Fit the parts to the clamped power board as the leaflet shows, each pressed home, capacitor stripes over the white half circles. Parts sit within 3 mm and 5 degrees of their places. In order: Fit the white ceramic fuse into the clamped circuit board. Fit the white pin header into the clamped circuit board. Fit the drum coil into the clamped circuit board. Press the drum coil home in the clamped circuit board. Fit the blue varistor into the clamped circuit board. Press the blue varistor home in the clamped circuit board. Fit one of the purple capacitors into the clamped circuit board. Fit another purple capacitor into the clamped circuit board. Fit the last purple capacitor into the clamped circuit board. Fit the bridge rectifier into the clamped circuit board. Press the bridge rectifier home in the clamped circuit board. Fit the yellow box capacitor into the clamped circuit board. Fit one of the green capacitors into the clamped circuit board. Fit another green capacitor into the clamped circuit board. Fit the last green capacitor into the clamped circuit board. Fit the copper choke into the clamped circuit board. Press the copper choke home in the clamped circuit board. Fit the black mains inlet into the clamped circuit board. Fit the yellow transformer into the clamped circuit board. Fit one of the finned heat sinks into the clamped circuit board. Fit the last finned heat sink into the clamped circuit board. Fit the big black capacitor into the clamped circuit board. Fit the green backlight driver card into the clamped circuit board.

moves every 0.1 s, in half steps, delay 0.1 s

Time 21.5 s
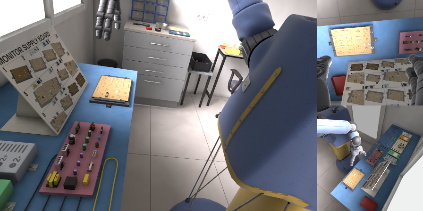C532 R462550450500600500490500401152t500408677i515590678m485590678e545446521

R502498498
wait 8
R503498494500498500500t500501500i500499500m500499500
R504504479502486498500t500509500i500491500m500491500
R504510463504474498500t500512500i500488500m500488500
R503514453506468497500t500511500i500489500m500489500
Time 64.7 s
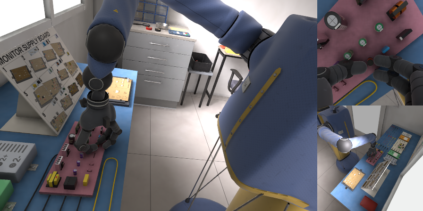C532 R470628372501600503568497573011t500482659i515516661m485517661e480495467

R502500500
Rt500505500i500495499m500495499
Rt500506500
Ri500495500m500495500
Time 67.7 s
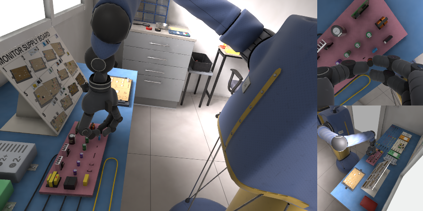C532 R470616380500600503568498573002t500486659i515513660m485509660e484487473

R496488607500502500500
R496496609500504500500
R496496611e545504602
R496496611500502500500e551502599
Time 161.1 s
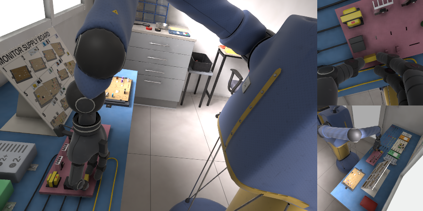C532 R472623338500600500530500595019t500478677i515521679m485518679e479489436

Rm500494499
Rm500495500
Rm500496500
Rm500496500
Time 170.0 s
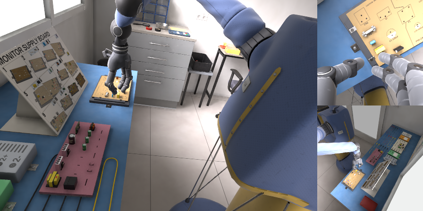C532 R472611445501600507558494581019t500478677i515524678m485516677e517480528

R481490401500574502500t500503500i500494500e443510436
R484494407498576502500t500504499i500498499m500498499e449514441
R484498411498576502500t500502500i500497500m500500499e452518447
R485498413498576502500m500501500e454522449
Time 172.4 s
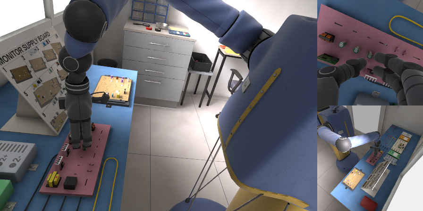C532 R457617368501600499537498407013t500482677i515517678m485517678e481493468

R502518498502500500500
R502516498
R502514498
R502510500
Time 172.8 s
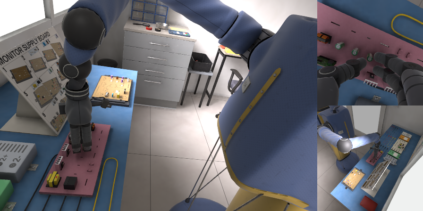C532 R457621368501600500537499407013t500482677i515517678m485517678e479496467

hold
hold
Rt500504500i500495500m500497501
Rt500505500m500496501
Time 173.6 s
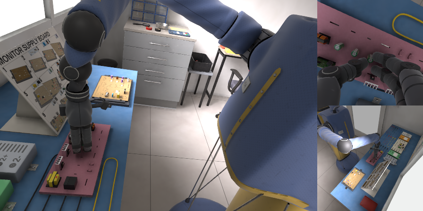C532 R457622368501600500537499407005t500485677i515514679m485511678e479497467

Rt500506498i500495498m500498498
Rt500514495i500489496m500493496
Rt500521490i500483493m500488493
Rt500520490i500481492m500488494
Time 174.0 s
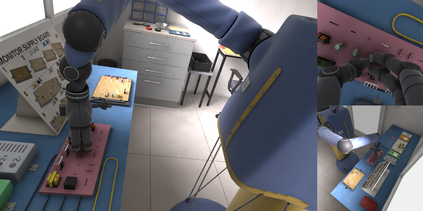C532 R457622368501600500537499407000t500488676i515514679m485505676e479497467

Rt500518491i500479491
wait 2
R502494498
R502492498
R502486498
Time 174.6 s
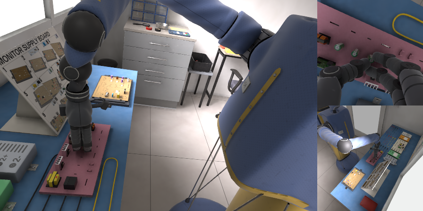C532 R457622368501600500537499407000t500489675i515514679m485501674e479497467

R502480498
R502476498
R502476498
R502484498e504490500
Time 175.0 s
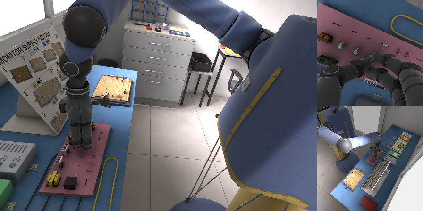C532 R457619368501600500537499407000t500490675i515514679m485501674e480495467

hold
hold
hold
R502476498
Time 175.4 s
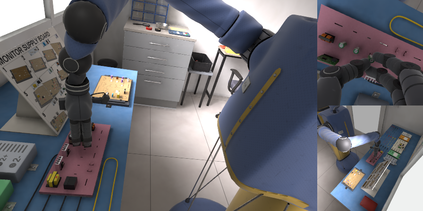C532 R457617368501600500537499407000t500490675i515514679m485501674e481493467

R503456506
R504452536498502500500
R507464568498504498500e526482574
R510480593498506498500t500516492i500478490e530490591
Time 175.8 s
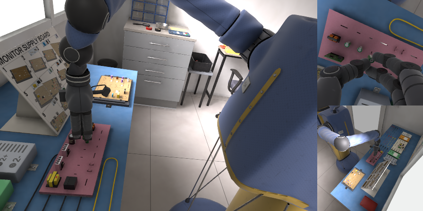C532 R458610371501600499537499407000t500490675i515514679m485501674e483489472

R511490601498506498500e533500599
R511494603498506496500e537506603
R511496603500506496500
R511498603500506496500
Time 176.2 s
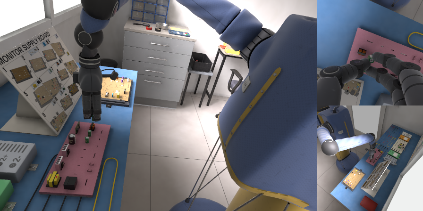C532 R460607393502600497533496406000t500490675i515514679m485501674e491488493

R511498603498508496500e549514597
R513498603498508496500e552512593
R511498605498508496500e556514592
R511498605498508496500e560514588
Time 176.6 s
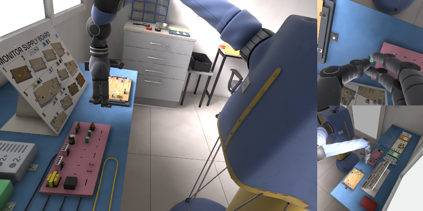C532 R462607416504600494527493404000t500490675i515514679m485501674e502490515

R511498605500508496500
R511498605500508496500
R511498603498508498500e566518575
R511496605498508498500
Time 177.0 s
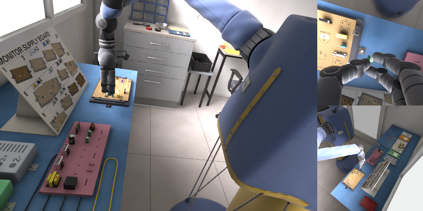C532 R464608439507599492521490403000t500490675i515514679m485501674e515493534

R513496603500506498500
R513498603500506496500e567520561
R511500603500506496500e567520557
R511504601500506498500e564522551
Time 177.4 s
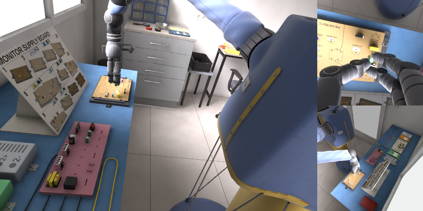C532 R466608462508599489516488402000t500490675i515514679m485501674e531497549

R510512593500506498500e557524546
R508524574500504498500e540528534
R506536554e523528524
R505538526502502500500e507526513
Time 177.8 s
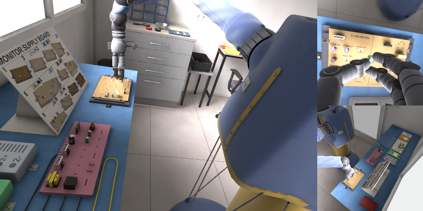C532 R468611482509599487512486402000t500490675i515514679m485501674e543502559

R503532506t500515493i500477489e499520506
R502518498e496510500
Re498504500
hold
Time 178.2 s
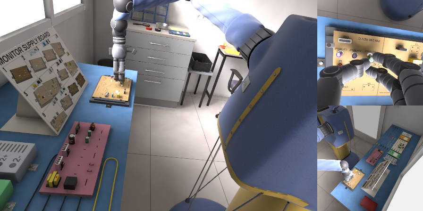C532 R468618486509599487511486402000t500489675i515513679m485501674e544505560

hold
R502498498
R504500496502500502500
hold
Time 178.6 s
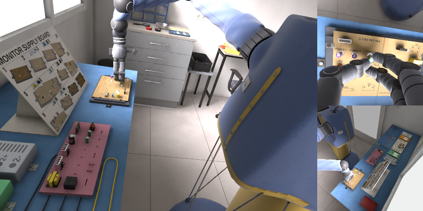C532 R468618486509599487511486402000t500489675i515513679m485501674e544505560

R504500498500502502500
hold
hold
R502498498
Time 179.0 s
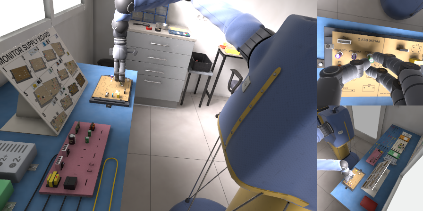C532 R469619486507599487510487401000t500489675i515513679m485501674e545506561

R502500496
hold
R502500498
R502500498
R502500498
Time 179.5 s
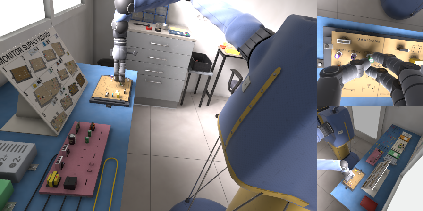C532 R469619485508599488510487401000t500489675i515513679m485501674e544506561

R502500498
hold
hold
hold
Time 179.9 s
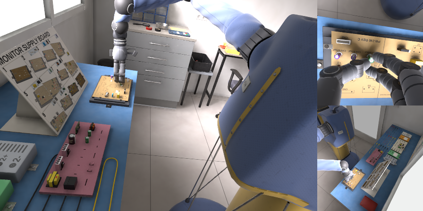C532 R469620486508599488510487401000t500489675i515513678m485501674e544506561

R502500498
R502502498502500500500
R502506498
R502508498
R502512500
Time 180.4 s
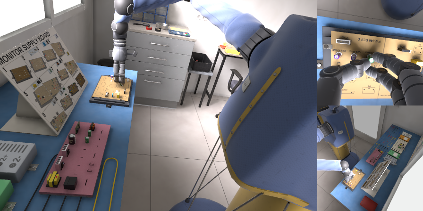C532 R469620485508599488510488401000t500490675i515513678m485501674e544506560

R502514500
R502514498
R504512498t500517491i500481492
R504506498
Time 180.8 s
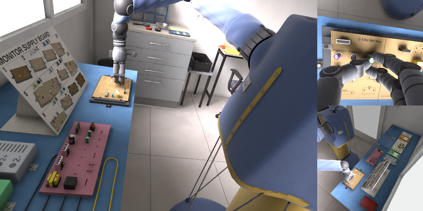C532 R469621486508599488510487401000t500490675i515513678m485501674e543507560

R504500498
R504494498
R502492498
hold
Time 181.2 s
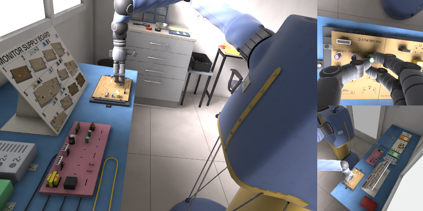C532 R469621486508599488510487401000t500490675i515514678m485501674e544507560

R502492496500500502500
hold
hold
R502494496t500513494i500485494m500496498
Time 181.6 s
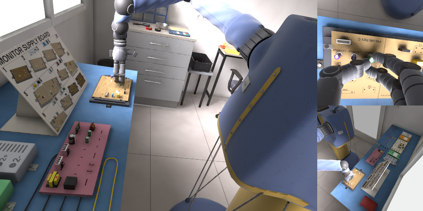C532 R469621486507599488510488401000t500490675i515514678m485501674e544507561

Rt500505498i500495498m500498499
R503494494t500499500i500501500m500501500
R503492494
R501474494t500500499i500502500m500502500
R501456488t500499499i500503500m500503500
R500450460500496500500t500499499m500504500e484472482
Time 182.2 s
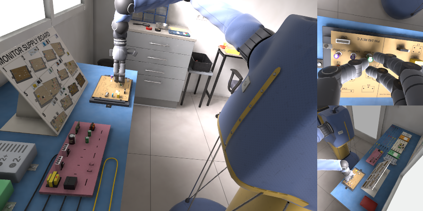C532 R469619485507599488510488401000t500486676i515515678m485502674e544506561

R494456430502494502500t500497500i500501500m500509502e462466466
R490468407502492502500t500497501m500510503e445470456
R489484397502490502500t500497501m500510503e434478447
R488492393502490502500t500498501e430482443
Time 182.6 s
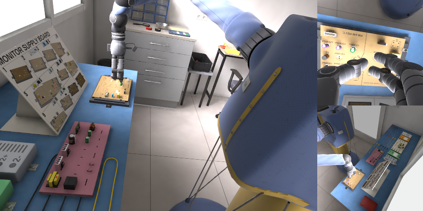C532 R467610472506599490515489402006t500484675i515517679m485509675e537499554

R490494392502488502500m500504502e429486439
R492496392500488502500e431488435
R492498390500488502500e432488433
R490498392502488504500e432490429
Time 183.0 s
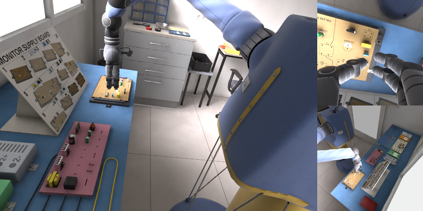C532 R465609449506600492523491403011t500483676i515517679m485516678e521494540

R490498392502486504500e433492425
R490498392500486504500e439490420
R490498390500486504500
R490496392502488504500
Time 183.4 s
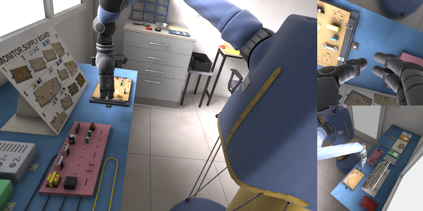C532 R462609426505600495533494406012t500483676i515517679m485516678e506491522

R490496392502488502500e444498411
R490496392500488502500e452492409
R491498394500488504500
R491502396502490504500
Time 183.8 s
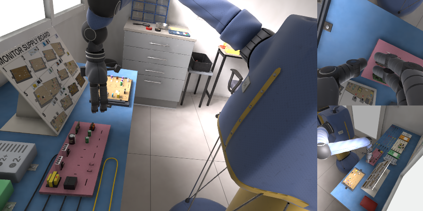C532 R460609403504600497541496409012t500483676i515517679m485516678e494488501

R491504400502490502500
R493510412500492502500e468508423
R495516432500494502500e475510440
R497522456e482516462
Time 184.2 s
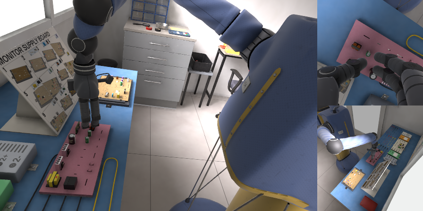C532 R458611383503600499548498412012t500483676i515517679m485516678e486488481

R499524476498498502500
R501516490
hold
hold
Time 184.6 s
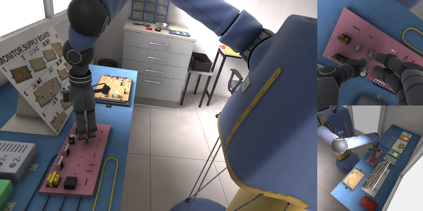C532 R457615376502600499550498413012t500483676i515517679m485516678e483491475

hold
R502502498502500502500
R502510498
R502516498
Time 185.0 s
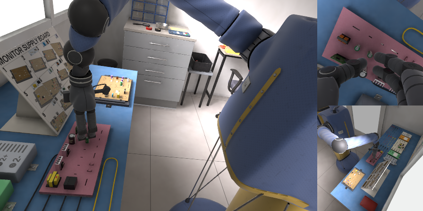C532 R457616376501600499550499413012t500483676i515517679m485516678e483491474

R500518500
R502516500
R502516498
R502512498
